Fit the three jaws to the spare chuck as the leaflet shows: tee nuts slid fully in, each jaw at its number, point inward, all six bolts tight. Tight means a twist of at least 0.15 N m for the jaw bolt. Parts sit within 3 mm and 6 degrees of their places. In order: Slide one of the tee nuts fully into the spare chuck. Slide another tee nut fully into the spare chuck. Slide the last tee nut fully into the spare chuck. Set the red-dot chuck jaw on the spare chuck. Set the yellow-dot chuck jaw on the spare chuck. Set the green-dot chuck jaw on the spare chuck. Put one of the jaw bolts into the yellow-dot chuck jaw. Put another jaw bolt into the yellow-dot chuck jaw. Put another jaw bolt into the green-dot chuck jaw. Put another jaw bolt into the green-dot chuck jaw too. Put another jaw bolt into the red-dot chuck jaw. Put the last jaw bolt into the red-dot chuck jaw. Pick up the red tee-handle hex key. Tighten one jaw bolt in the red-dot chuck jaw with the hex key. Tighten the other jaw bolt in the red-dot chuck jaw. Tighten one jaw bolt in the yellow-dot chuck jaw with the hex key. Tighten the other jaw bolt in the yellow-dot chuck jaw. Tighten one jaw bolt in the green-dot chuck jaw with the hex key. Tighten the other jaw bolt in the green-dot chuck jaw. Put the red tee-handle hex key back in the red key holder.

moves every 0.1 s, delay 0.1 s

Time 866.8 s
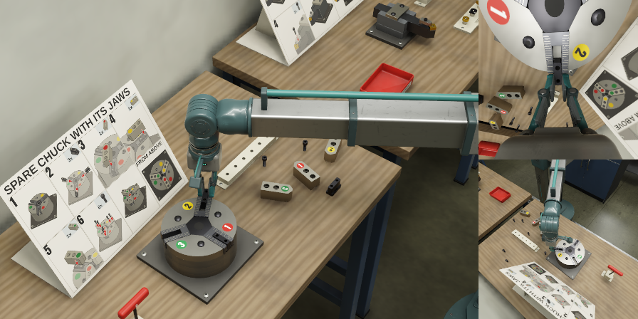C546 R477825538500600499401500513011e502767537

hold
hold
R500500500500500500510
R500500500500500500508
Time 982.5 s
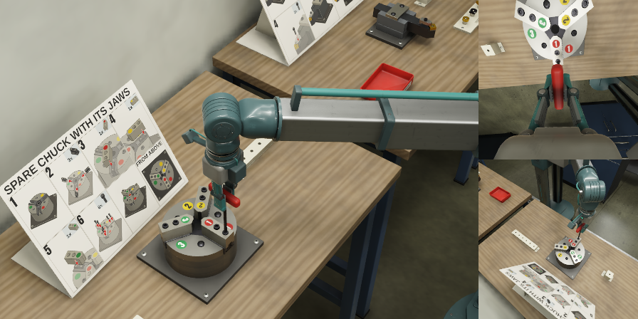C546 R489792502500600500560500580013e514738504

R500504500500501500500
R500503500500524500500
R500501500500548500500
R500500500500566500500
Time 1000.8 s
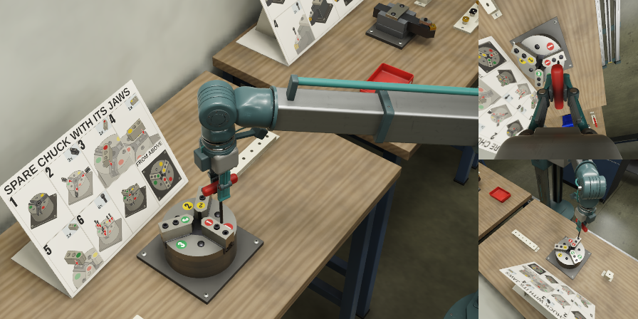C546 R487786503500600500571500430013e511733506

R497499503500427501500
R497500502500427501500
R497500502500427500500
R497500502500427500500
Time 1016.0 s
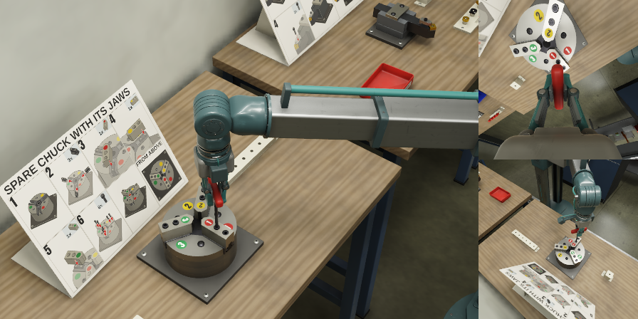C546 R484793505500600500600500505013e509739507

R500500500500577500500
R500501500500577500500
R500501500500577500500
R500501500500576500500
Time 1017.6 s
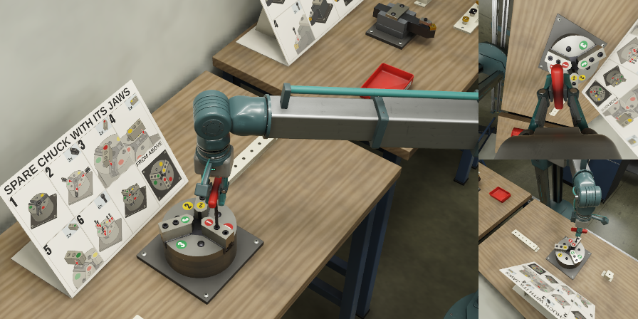C546 R484793505500600500408500538013e509739507

R500502500500577500500
R500502500500572500500
R500502500500552500500
hold
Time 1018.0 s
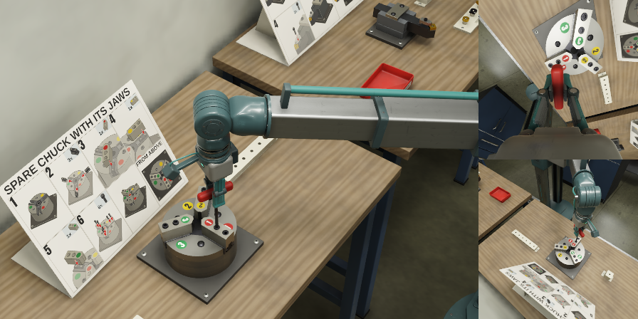C546 R484793505500600500465500594013e509739507

hold
hold
hold
R500502500500500500500
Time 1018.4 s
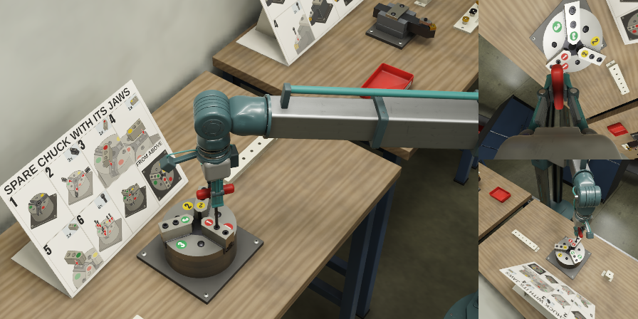C546 R485793505500600500474500597013e509739507

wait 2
R500497500
R500494500500495500500
R500493500500474500500
R500494500500451500500
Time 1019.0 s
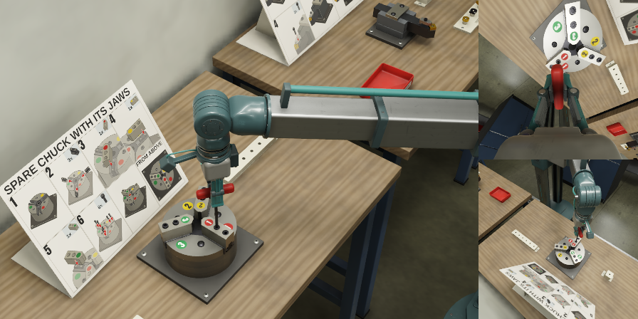C546 R484792505500600500466500594013e509738507

R500498500500434500500
R499500500500427500500
R500500500500425500500
R500500500500424500500
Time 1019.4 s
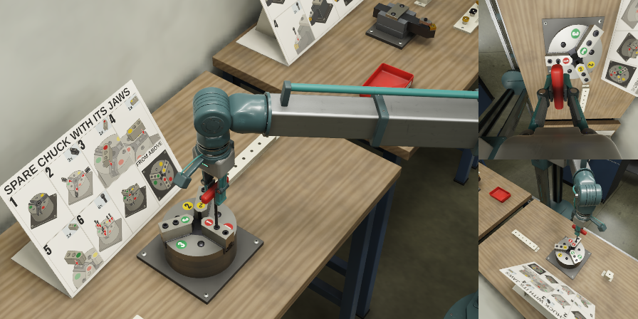C546 R484792505500600500409500541013e509738507

R500500500500423500500
R500500500500423500500
R500500500500423500500
R500500500500424500500
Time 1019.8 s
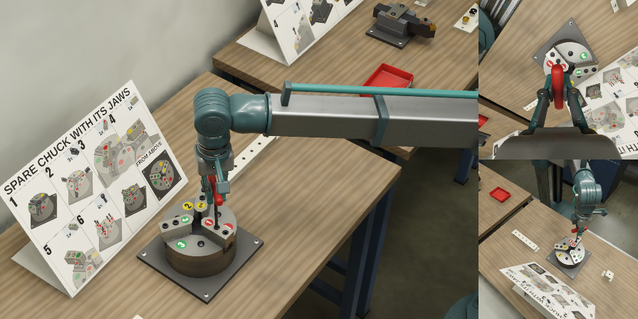C546 R484792505500600500411500454013e509738507

R500500500500424500500
R500500500500423500500
R500500500500423500500
R500500500500423500500
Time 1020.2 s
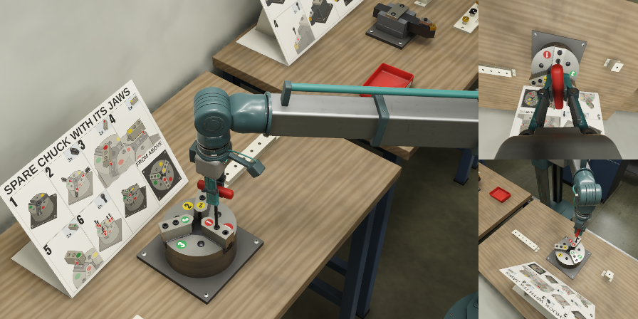C546 R484792505500600500470500405013e509738507

R500501500500424500500
R500501500500424500500
R500500500500423500500
R500500500501423500500
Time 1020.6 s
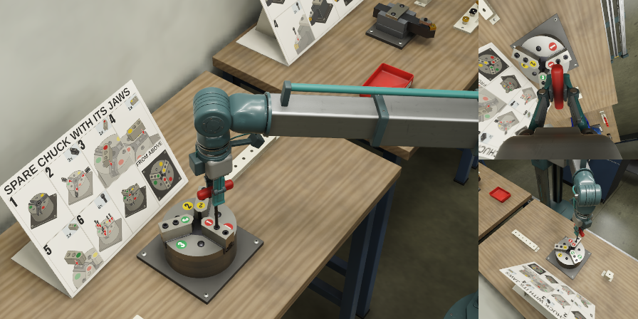C546 R484792505500600500555500417013e509738508

R500500500501423500500
R500500500500423500500
R500500500500423500500
R500500500500423500500
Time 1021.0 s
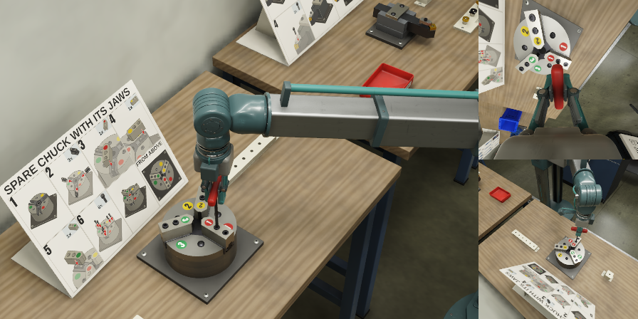C546 R484792505500600500600500503013e509738507

R500500500500424500500
R500501500500428500500
R500502500500448500500
R500503500
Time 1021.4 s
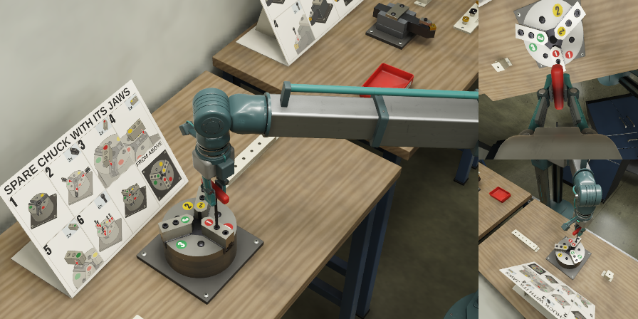C546 R484792505500600500566500575013e509738507

R500503500
R500504500500501500500
R500503500500524500500
R500502500500548500500
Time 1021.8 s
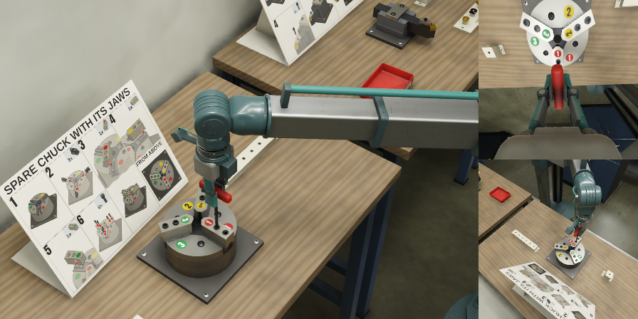C546 R484793505500600500565500576013e509739507

R500501500500566500500
R500501500500574500500
R500501500500576500500
R500501500500577500500
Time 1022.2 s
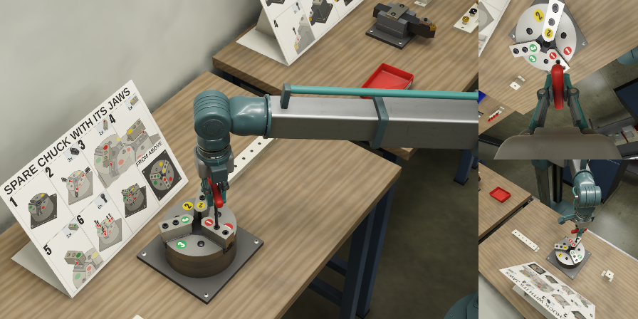C546 R484793505500600500600500505013e509739507

R500501500500577500500
R500501500500577500500
R500501500500576500500
R500501500500576500500
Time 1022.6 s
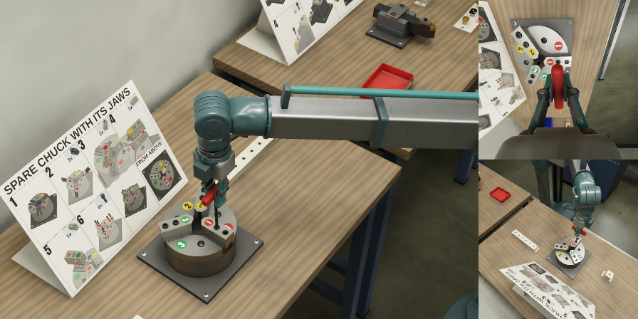C546 R484793505500600500566500425013e509739507

R500501500500577500500
R500502500500577500500
R500502500500577500500
R500502500500577500500
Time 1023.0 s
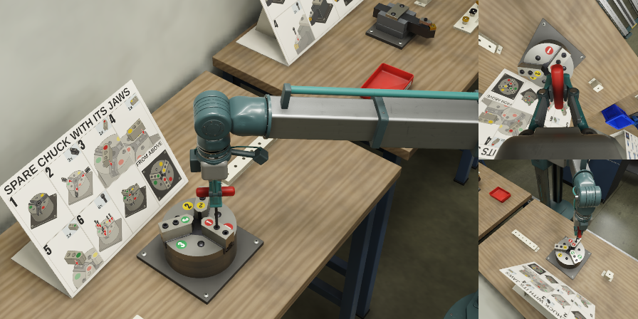C546 R485793505500600500483500402013e509740507

R500502500500577500500
R500502500500577500500
R500502500500576500500
R500502500500576500500
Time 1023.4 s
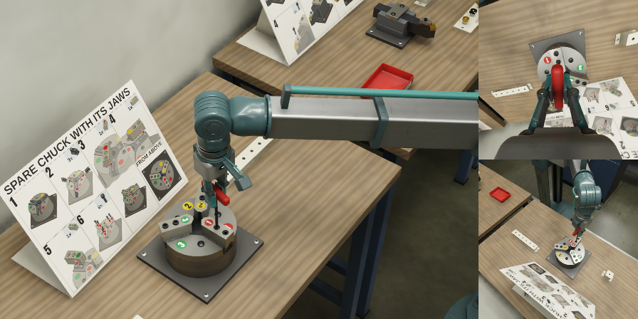C546 R485793505500600500412500452013e509740507

R500502500500577500500
R500502500500577500500
R500502500500577500500
R500502500500577500500
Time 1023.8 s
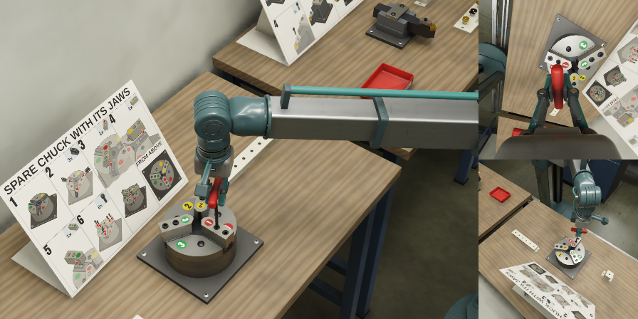C546 R484793505500600500408500539013e509740507

R500502500500577500500
R500502500500572500500
R500502500500552500500
hold
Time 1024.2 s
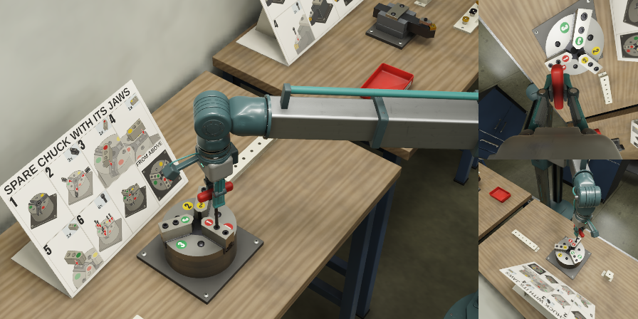C546 R484794505500600500465500594013e509740507

hold
hold
hold
R500502500500500500500
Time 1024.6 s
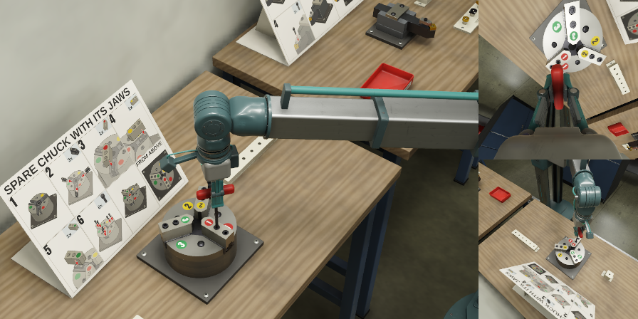C546 R485794505500600500474500597013e509740507

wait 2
R500498500
R500494500500495500500
R500493500500474500500
R500494500500451500500
R500498500500434500500
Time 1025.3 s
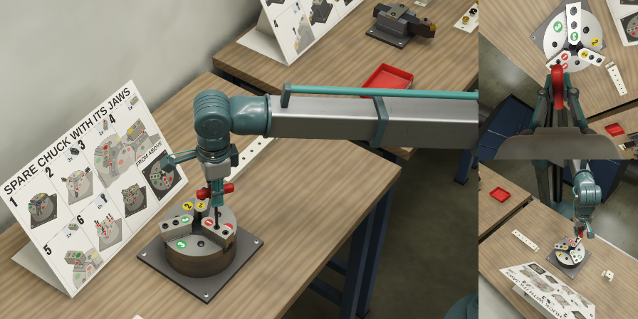C546 R485792505500600500466500594013e509738507

R499500500500427500500
R500500500500424500500
R500500500500423500500
R500500500500423500500
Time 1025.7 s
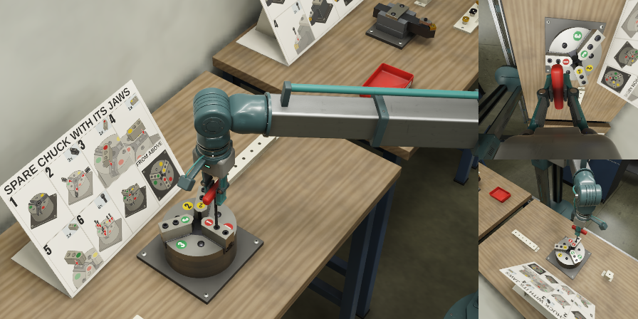C546 R485792505500600500405500530013e509738507

R500501500500424500500
R500500500500424500500
R500500500500423500500
R500500500500423500500
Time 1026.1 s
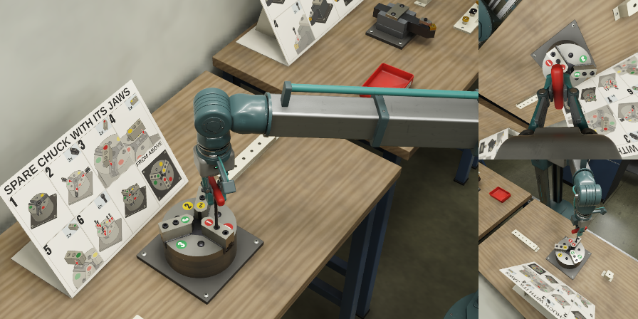C546 R484792505500600500411500454013e509738507

R500500500500423500500
R500500500500423500500
R500500500500423500500
R500501500500424500500
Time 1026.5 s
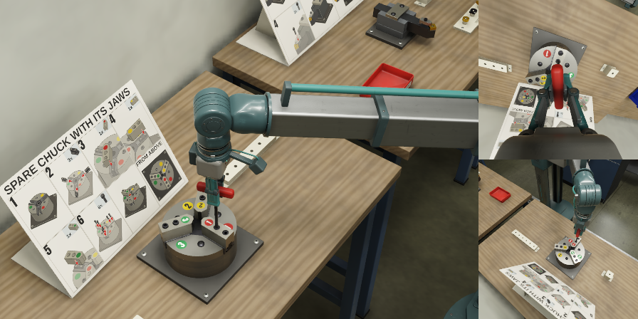C546 R484792505500600500492500400013e509738508

R500501500501424500500
R500500500501423500500
R500500500500423500500
R500500500500423500500
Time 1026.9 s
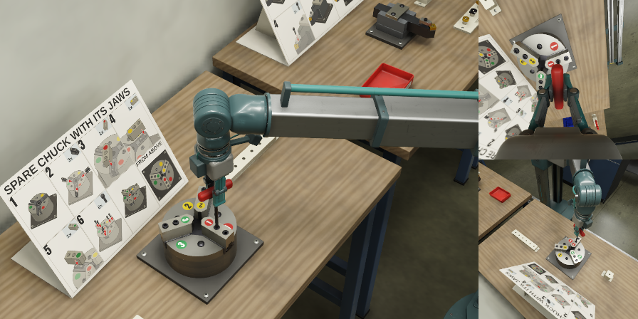C546 R484792505500600500573500431013e509738507

R500500500500423500500
R500500500500423500500
R500500500500424500500
R500500500500424500500
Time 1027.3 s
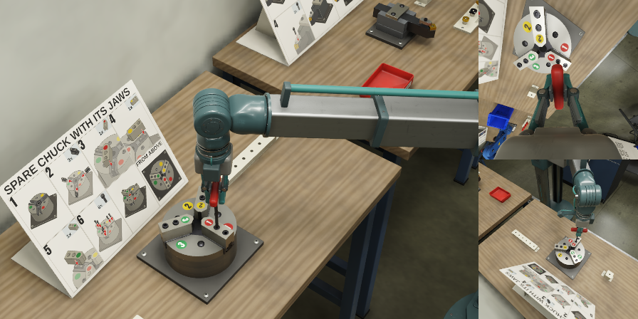C546 R484792505500600500599500514013e509738507

R500501500500428500500
R500502500500448500500
R500503500500472500500
R500503500
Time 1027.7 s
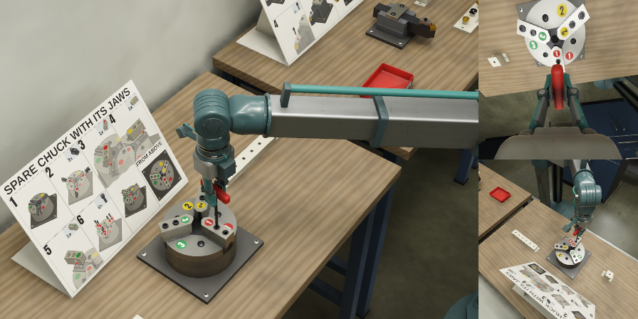C546 R484793505500600500563500577013e509739507

R500503500500501500500
R500503500500523500500
R500502500500547500500
R500501500500565500500
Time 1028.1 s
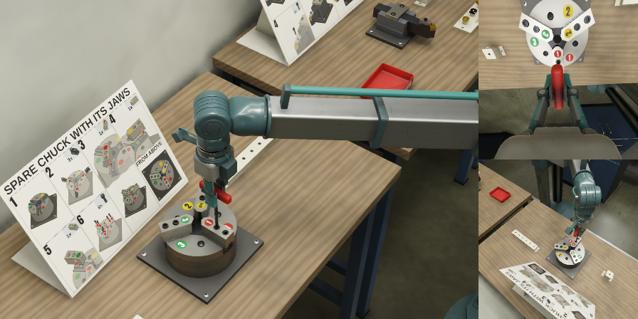C546 R484793505500600500570500571013e509740507

R500501500500572500500
R500501500500574500500
R500501500500574500500
R500501500500574500500
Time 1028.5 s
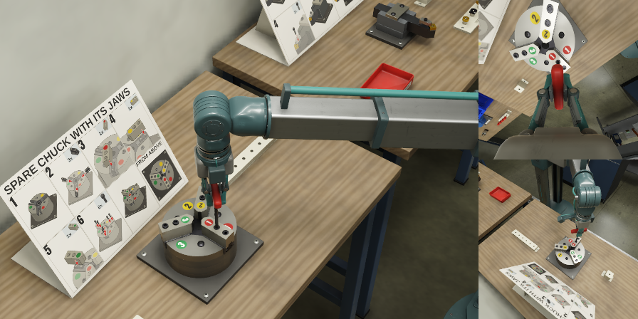C546 R484794505500600500600500496013e509740507

R500501500500575500500
R500502500500575500500
R500502500500575500500
R500502500500574500500
